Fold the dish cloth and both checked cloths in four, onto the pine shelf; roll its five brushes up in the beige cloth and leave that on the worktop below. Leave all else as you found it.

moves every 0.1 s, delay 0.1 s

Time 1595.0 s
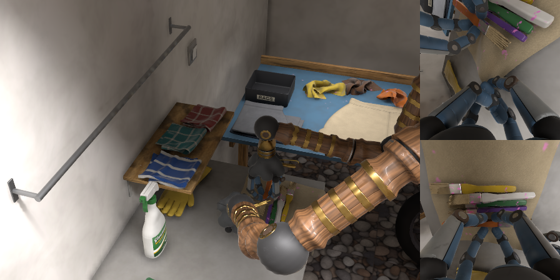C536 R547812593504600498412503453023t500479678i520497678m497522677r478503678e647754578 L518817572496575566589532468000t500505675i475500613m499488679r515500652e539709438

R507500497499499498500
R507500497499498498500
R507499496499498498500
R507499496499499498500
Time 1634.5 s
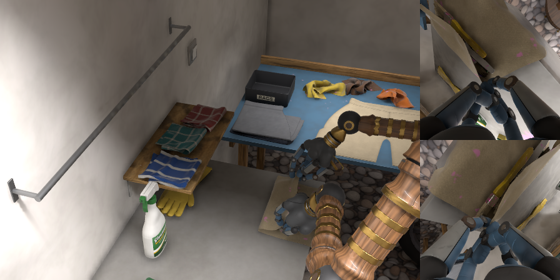C536 R577813619441580494423445531000t500494676i475500613m500511678r515500652e716743588 L559812557465583544583549474000t500505675i475500613m499488678r515500652e565730426

R502502499500500501500 L502505499
R502503498500500502500 L502504499
R502503499501501502500 L502504499
R503503499 L502505499
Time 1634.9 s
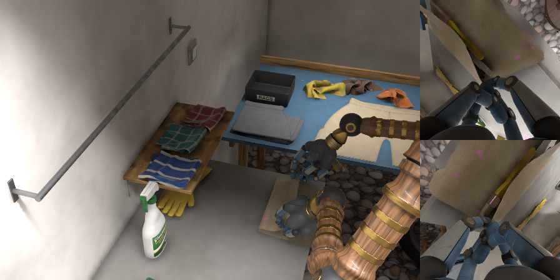C536 R578815619439579495424443531000t500494676i475500613m500511678r515500652e718741589 L560815557465583544583549474000t500505675i475500613m499488678r515500652e566730427

R503504499500500502500 L502505499
R502504499500500502500 L502505499
R502503499 L502505499
R502503499500501501500 L501505499e498500502
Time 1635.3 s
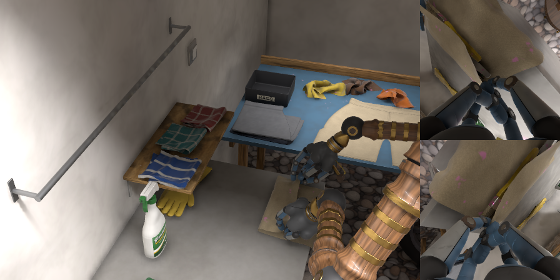C536 R578817619437578496425441531000t500494676i475500613m500511678r515500652e719741588 L561817556465583544583549474000t500505675i475500613m499488678r515500652e567731427

R502503500 L501504499
R501503500500500501500 L501503499
R501501499
L501500500
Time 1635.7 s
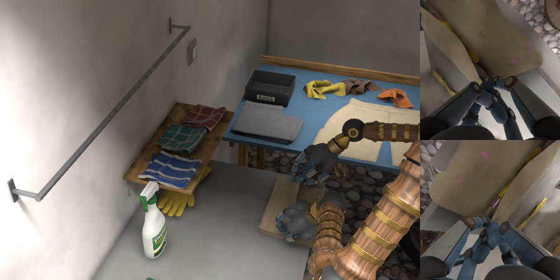C536 R579818619436577496426440532000t500494676i475500613m500511678r515500652e720741588 L561819556465583544583549474000t500505675i475500613m499488678r515500652e566731427

hold
hold
Lt500511503m501494501
hold
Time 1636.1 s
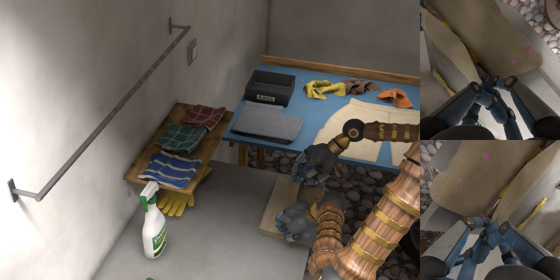C536 R579818619436577496426440532000t500494676i475500613m500511678r515500652e720741588 L561819556465583544583549474000t500505675i475500613m499488678r515500652e567731427

hold
Lt500501499m500494501
Lt500498498
Lt500497497
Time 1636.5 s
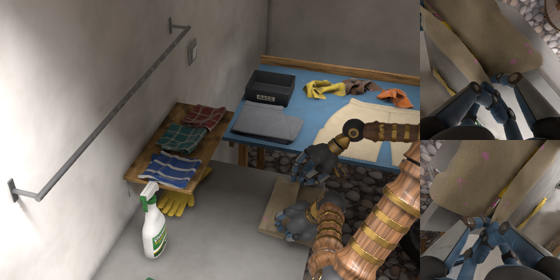C536 R579818619436577496426440532000t500494676i475500613m500511678r515500652e720741588 L561819556465583544583549474013t500515677i475500613m500482679r515500652e567731427

hold
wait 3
Rt500489503m500506501
hold
Rt500491502
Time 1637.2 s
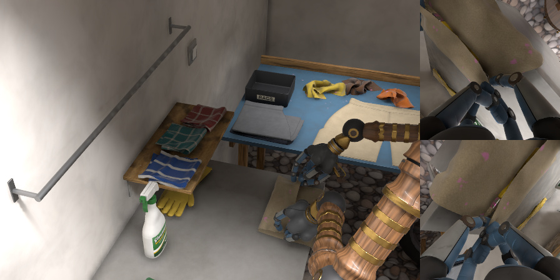C536 R579818619436577496426440531003t500490677i475500613m500512678r515500652e720741588 L561819556465583544583549474013t500512675i475500613m500480679r515500652e567731427

Rt500496500m500506501
Rt500496500m500504500
Rt500496500
Rt500497499
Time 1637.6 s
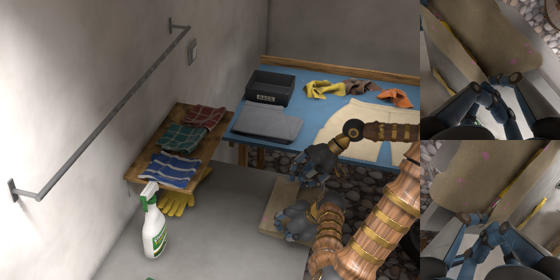C536 R579818619436577496426440531015t500484677i475500613m500518679r515500652e720741588 L561819556465583544583549474013t500512675i475500613m500480679r515500652e567731427

Rt500502498
Rt500507495
Rt500513493
Rt500513492
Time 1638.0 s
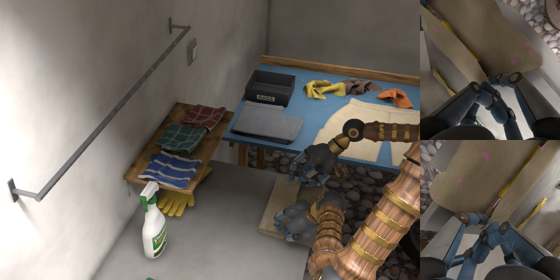C536 R579818619436577496426440532014t500487674i475500613m500520679r515500652e720741588 L561819556465583544583549474013t500512675i475500613m500480679r515500652e567731427

Rt500504497
Rt500498499
hold
Rt500499499
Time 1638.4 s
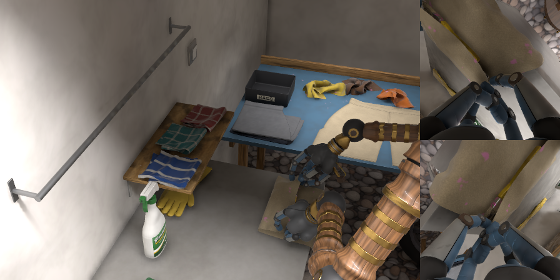C536 R579818619436577496426440531007t500493669i475500613m500520679r515500651e720741588 L561819556465583544583549474013t500512675i475500613m500480679r515500652e567731427

R502499500t500501498 L502499499
R503499501 L503499497
R505499501 L503499496
R506498501 L503499496
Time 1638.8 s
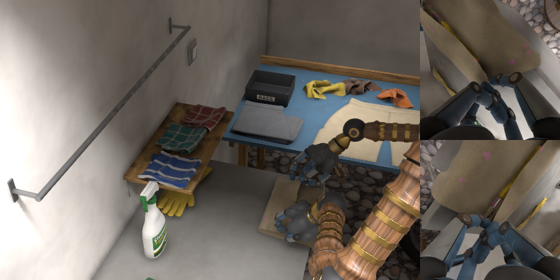C536 R579818619436577496426440531008t500493668i475500613m500520679r515500651e720740588 L561819556465583544583549474013t500512675i475500613m500480679r515500652e567731427

R506497501 L504498496
R505497501 L504497496
R505498502t500500501 L504498496
R506497502 L503498495
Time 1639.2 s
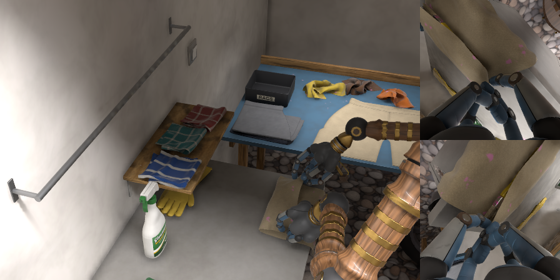C536 R582817620436577496426440531008t500492668i475500613m500520679r515500651e722739588 L563818554465583544583549474013t500512675i475500613m500480679r515500652e567731426

R505496501 L503497495
R505496501 L503496496
R505496501t500500501 L503496496
R505496501t500499501 L503496496
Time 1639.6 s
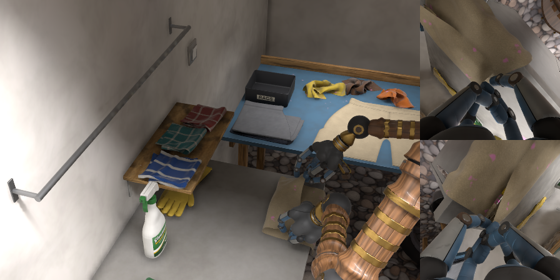C536 R583816621436577496426440532008t500492669i475500613m500520679r515500651e724738589 L564817553465583544583549474013t500512675i475500613m500480679r515500652e567730424

R504496501t500499501 L503496496
R504496501t500499501 L503495496
R504495501t500499502 L502495497
R503495501t500499502 L502495497
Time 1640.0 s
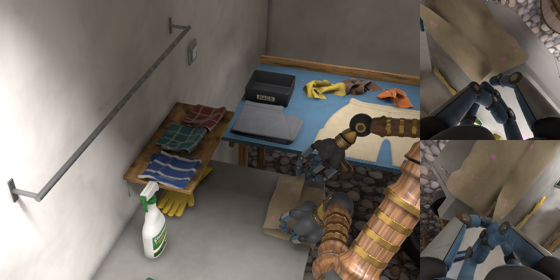C536 R585815621436577496426440532009t500491670i475500613m500520679r515500651e725737589 L565816551465583544583549474013t500512675i475500613m500480679r515500652e567729422

R503495501 L502495497
Rt500501498
Rt500500499
Rt500500499
R504499498t500500498 L504499499499500500500
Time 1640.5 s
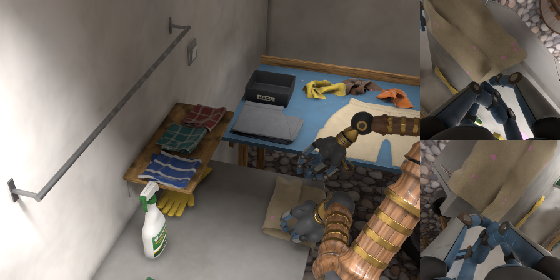C536 R586813622436577496426440532009t500491671i475500613m500520679r515500651e726736589 L565814550465583544583549474013t500512675i475500613m500480679r515500652e566728421

R508499496501500499500t500501498 L508498498498500500500
R512499494501500498500 L511498498497501500500
R513500492501499498500t500502498 L512498497496501500500
R515500491501499498500 L514499497496500501500
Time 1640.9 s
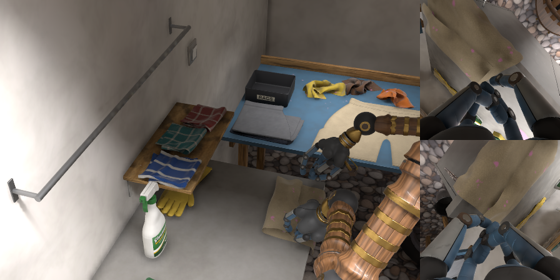C536 R589813620437578497425441531009t500491669i475500613m500520679r515500651e728735588 L568814550466584542583548472013t500512675i475500613m500480679r515500652e566729422

R516500491501500498500t500501499 L515499497496500501500
R517501490501500497500 L516499497495500500500
R517501490501499497500 L518499497494501500500
R517501489501499497500 L519499498494501500500
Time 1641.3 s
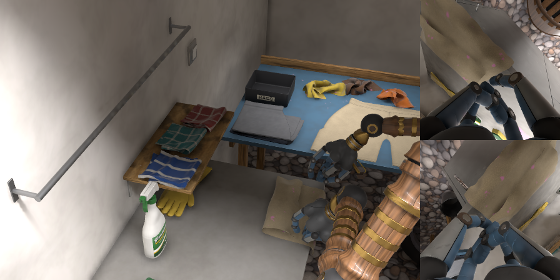C536 R596813616441580498423444529007t500493667i475500613m500520679r515500651e733732585 L575813548465587536583546468013t500512675i475500613m500480679r515500652e568731425

R518502489501499497500 L518500498495500500500
R517504489501499497500t500500501 L518503498496500500500
R516506489500499496500t500499501 L517505497496500501500
R515507489500500496500t500499501 L516507497496500501500
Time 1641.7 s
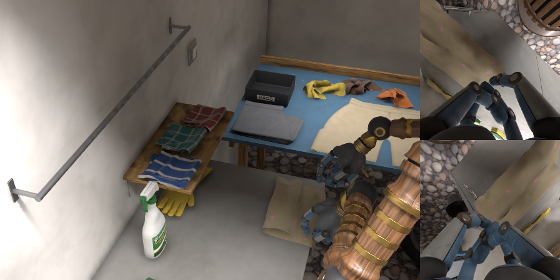C536 R604815611445583498420447527007t500493668i475500613m500520679r515500651e738728583 L583814547465589530582544464013t500512675i475500613m500480679r515500652e570734430

R514509489501500497500t500499501 L516509498496500500500
R512509491501500498500t500499501 L514509499497500500500
R511508491500499498500t500499502 L513509499497500500500
R510507493500499497500 L511508499
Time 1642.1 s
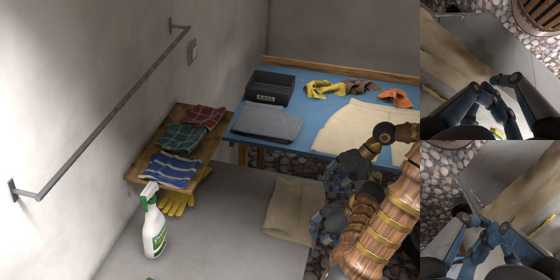C536 R610819607448586499417451527009t500492669i475500613m500520679r515500651e740726579 L589818546465590525582543462013t500512675i475500613m500480679r515500652e573737434

R508506494t500499502 L508507499498500500500
R504504496 L505504499
Rt500501498
Rt500501498
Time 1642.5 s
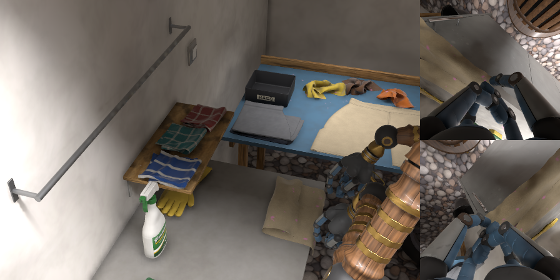C536 R612822605450587498416452526010t500490671i475500613m500520679r515500651e741725579 L592821546465591523582542461013t500512675i475500613m500480679r515500652e575739436

hold
Rt500501498
hold
Rt500501498 Lt500498500m500494500r508500489
R501499499501500500500
Lm500486505r508500489
Lt500500501m500486505r508500489
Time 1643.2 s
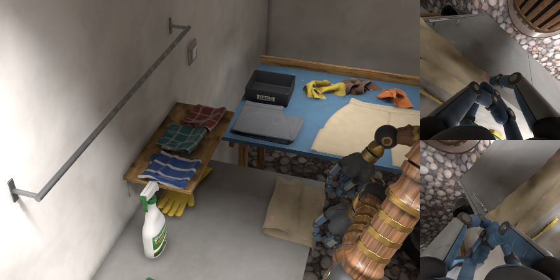C536 R612822605450587499416452526008t500493667i475500613m500520679r515500651e741725578 L592821546465591523582542461015t500511675i475500613m500477679r516500648e575739436

Lm500486505r508500489
Lm500485504r508500489
Lm500485503r508500489
Rt500500501 Lm500485503r508500489
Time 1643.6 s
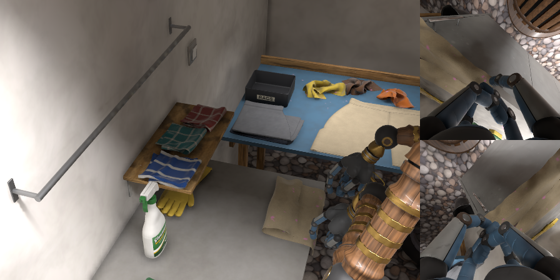C536 R612821605450587499416452526008t500493667i475500613m500520679r515500651e741725578 L592821546465591523582542461031t500511676i475500612m500461685r517500646e575739436

Lm500485502r508500489
Lt500499499m500485501
Rt500499501 Lm500485501r508500489
Rt500499501 Lm500485500
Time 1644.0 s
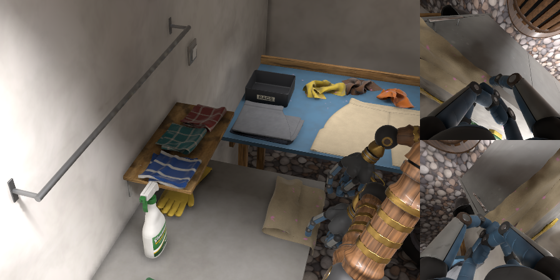C536 R612822605450587499416452526008t500492668i475500613m500520679r515500651e741725578 L592821546465591523582542461049t500511676i475500612m500442688r517500645e575739436

Rt500499502 Lm500485500
Rt500502502m500506500r508500490 Lm500485499r508500489
Rt500501502r508500489 Lm500485499
Rt500501502m500514505r508500489 Lm500487498
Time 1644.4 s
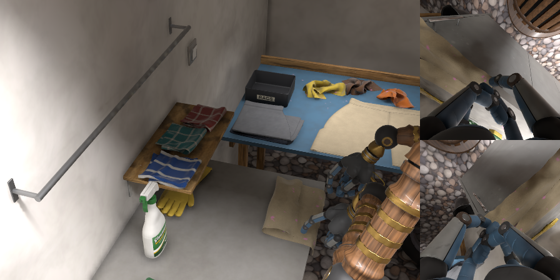C536 R612822605450587499416452526009t500492670i475500613m500520679r515500651e741725578 L592821546465591523582542461066t500510675i475500612m500425688r517500645e575739436

Rm500514505r508500489 Lt500501502m500488498
Rt500502498m500514505r508500489 Lt500502502m500490498
Rt500501499m500514504r508500489 Lm500490497
Rt500500499m500515504r508500489 Lm500492497
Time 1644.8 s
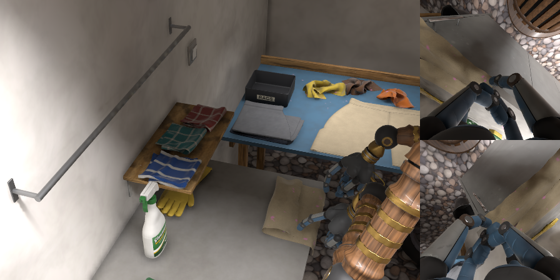C536 R612822605450587499416452526023t500493672i475500612m500535684r517500647e741725578 L592821546465591523582542461081t500511676i475500612m500410686r517500645e575739436

Rt500500499m500515503r508500489 Lm500492497
Rm500515502r508500489 Lm500491496
Rt500501498m500515502r508500489 Lm500490496
Rm500515501 Lm500490496
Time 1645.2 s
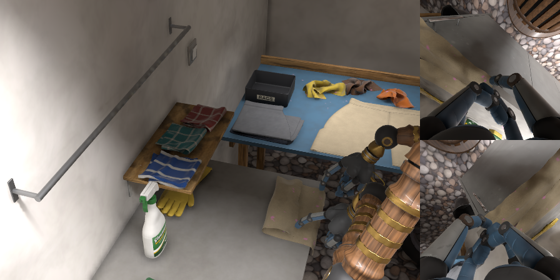C536 R612822605450587499416452526039t500494670i475500612m500552688r517500645e741725578 L592821546465591523582542461092t500512677i475500612m500400683r517500645e575739436

Rm500515500r508500489 Lm500490496
Rm500515500
Rm500515499
Rm500515499r508500489
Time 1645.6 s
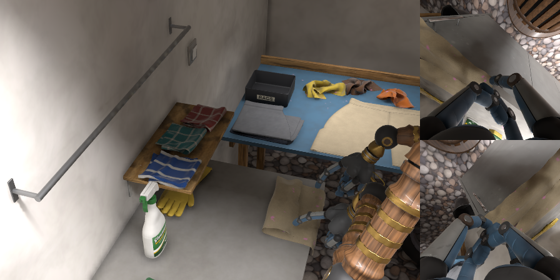C536 R612822605450587499416452526056t500495668i475500612m500570689r517500645e741725578 L592821546465591523582542461103t500512677i475500612m500389678r517500645e575739436

Rm500512498
Rm500511498
Rt500500501m500509498
Rt500491502m500510497
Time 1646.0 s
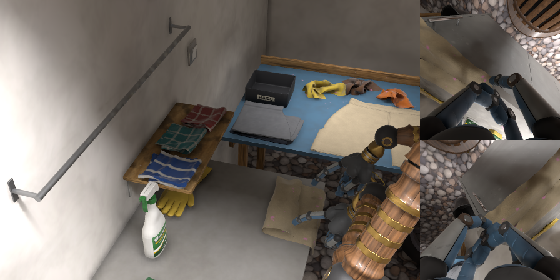C536 R612822605450587499416452526072t500495668i475500612m500586687r517500645e741725578 L592821546465591523582542461104t500512677i475500612m500388678r517500645e575739436

Rt500491502m500509497
Rm500509497
Rt500498500m500510497
Rm500510496
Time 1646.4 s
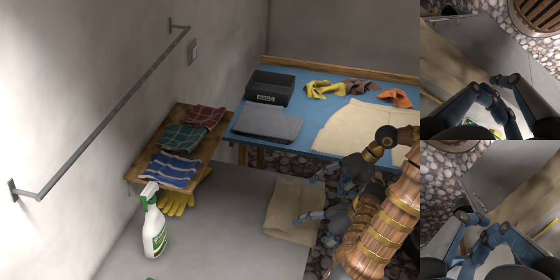C536 R612822605450587499416452526091t500486670i475500612m500597684r517500645e741725578 L592821546465591523582542461104t500512677i475500612m500388678r517500645e575739436

Rm500509496
Rt500500501m500509496
Rt500499501m500508496
Rt500499502
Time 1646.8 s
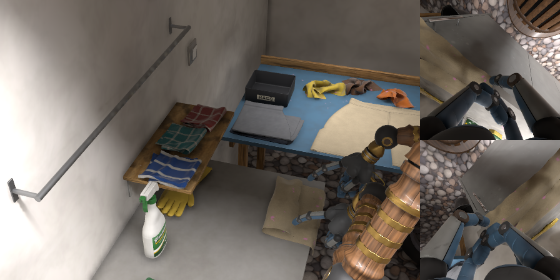C536 R612822605450587499416452526101t500486670i475500612m500607680r517500645e741725578 L592821546465591523582542461104t500512677i475500612m500388678r517500645e575739436

Rt500498502m500503499
Rt500498503
Rt500497503
Rt500497503
R502500499t500497503 L502500499
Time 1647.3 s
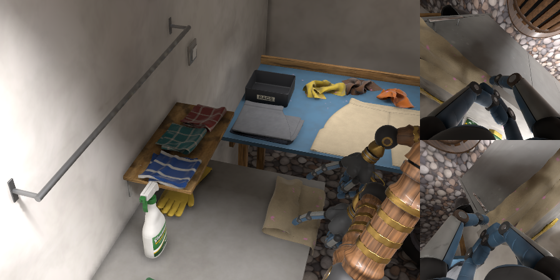C536 R612822605450587499416452526111t500483675i475500612m500613678r517500645e741725578 L592821546465591523582542461104t500512677i475500612m500388678r517500645e575739436

R506501497499501498500 L506501498500499498500e496499502
R510502496498501497500 L510502496500498497500e493497504
R512503495498501497500 L513502495500498496500e492497504
R513504494498502496500 L515503495500498494500e492497504
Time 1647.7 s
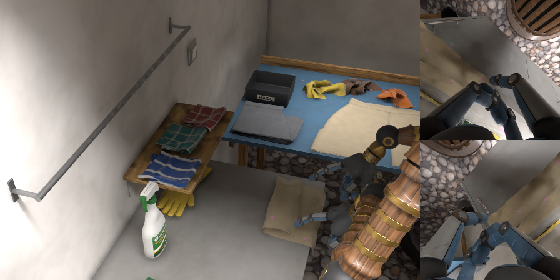C536 R615822604453588498415455528113t500480677i475500612m500613678r517500645e742725578 L595822545467592522584539462104t500512677i475500612m500388678r517500645e573739437

R513505493498502495500 L515504495500497493500e493497503
R513506493498502495500 L513504495500497494500e495497502
R512507493497502495500 L512504496500497494500e497498501
R510507494497502496500 L510504497500497493500e499499499
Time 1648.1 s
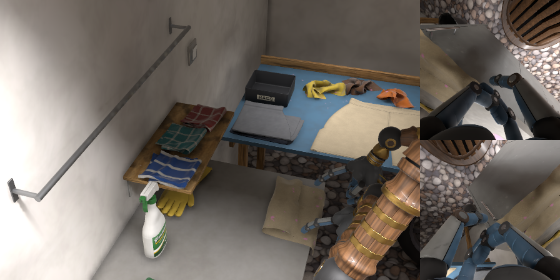C536 R620825602458591496413461531113t500480677i475500612m500613678r517500645e743724576 L600823543474594521588532466104t500512677i475500612m500388678r517500645e570737438

R507506496498502496500 L508504498500497493500e501500498
R505506496498501496500 L507504499500497494500
R503505497499501497500 L505504500500498496500
R503504498499501498500 L503503500500499497500
